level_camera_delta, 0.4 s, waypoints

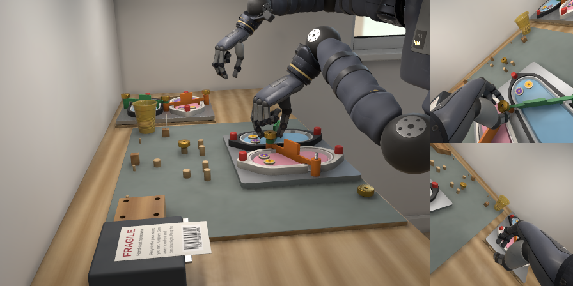R 40 214 1249, -1 100 0, -93 -1 -35, 18, tips 15 31 124, 23 64 125, 6 63 125, -10 41 66, -21 39 60. L 117 286 878, -1 100 1, 100 0 5, 14, tips 14 -26 125, 15 -67 125, 6 -44 74, -10 -40 66, -21 -39 59. Base. Camera 360, -1 33 94, 100 3 0

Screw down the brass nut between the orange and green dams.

R500500500500500500499t500500500i500500500m500500500r500500500l500500500 L501501500498521499486t501493498i501506498m499500500r500500499l500500499 B500500500
